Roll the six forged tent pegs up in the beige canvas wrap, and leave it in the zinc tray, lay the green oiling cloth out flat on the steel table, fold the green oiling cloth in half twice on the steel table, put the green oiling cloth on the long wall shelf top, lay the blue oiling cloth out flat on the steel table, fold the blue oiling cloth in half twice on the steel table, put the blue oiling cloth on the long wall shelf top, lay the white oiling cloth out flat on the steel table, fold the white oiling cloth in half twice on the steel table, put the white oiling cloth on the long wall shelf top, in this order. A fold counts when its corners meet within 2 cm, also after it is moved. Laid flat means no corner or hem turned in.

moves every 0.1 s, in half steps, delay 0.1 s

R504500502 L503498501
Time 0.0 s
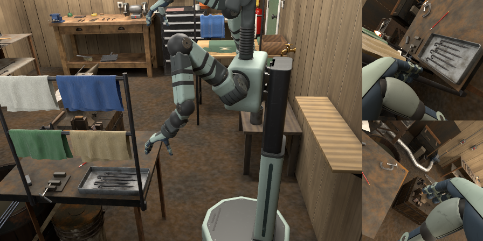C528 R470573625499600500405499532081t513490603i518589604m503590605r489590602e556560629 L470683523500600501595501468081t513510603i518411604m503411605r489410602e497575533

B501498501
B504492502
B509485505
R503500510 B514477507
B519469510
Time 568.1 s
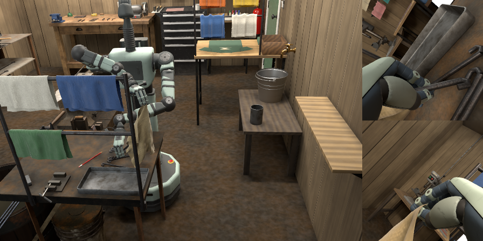C528 R451661598539576448532436430000t511544600i519543605m503544604r489541602e361613660 L406739599506597476497525597000t512462603i518457606m503462603r489462603e472695665

R532492505499492498500 L494496501
R532490505499492498500 Lt505475486r501504497
R532490505500492500500 L495496503
R534490504500492500500 L495496503r501502498
R532488505499492498500 L492498502r500499501
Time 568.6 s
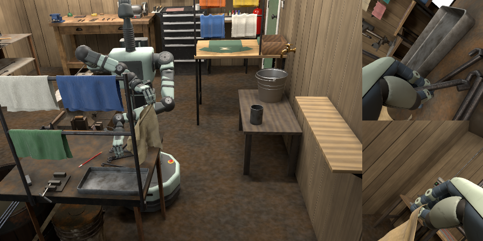C528 R460660598543576452538436433000t511544600i519543605m503544604r489541602e367614659 L405738599506597476497525597000t512462603i518457606m503462603r490465600e471695665

R524494505500494500500 L494498501r499498502
R514496504500496500500
R509498504 L498496501r500501500
R504498502
hold
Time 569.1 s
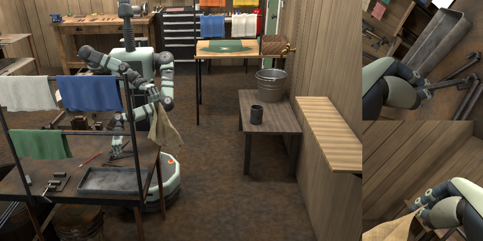C528 R466658599546576453540436435000t511544600i519543605m503544604r489541602e370614659 L403738599506597476497525597000t512462603i518458606m503462603r490464602e470695664

hold
Lr500499500
Li497521490
hold
hold
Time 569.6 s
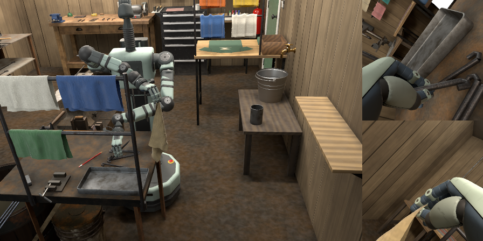C528 R466658599546576453540436435000t511544600i519543605m503544604r489541602e370614659 L403738598506597476497525597000t512462603i518458606m503462603r490464602e470695664

Lt505475486i497519490r501503498
Lm501505497
Lr500502499
Lr500499500
Li497520490r500499501
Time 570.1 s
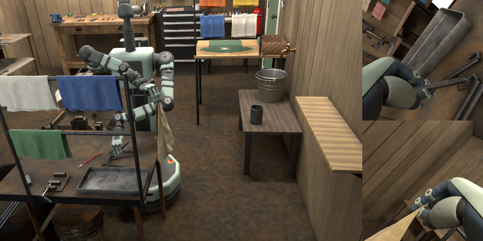C528 R466658599546576453540436435000t511544600i519543605m503544604r489541602e370614659 L403738598506597476497525597000t511461602i518459605m502462603r490466600e470695664

hold
hold
Lr500501499
hold
hold
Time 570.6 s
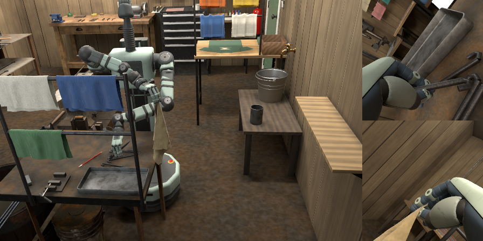C528 R466658599546576453540436435000t511544600i519543605m503544604r489541602e370614659 L403738598506597476497525597000t511461602i518458605m502462603r490465601e470695664

Lt506475486
Lr500499501
hold
hold
Lr500501500
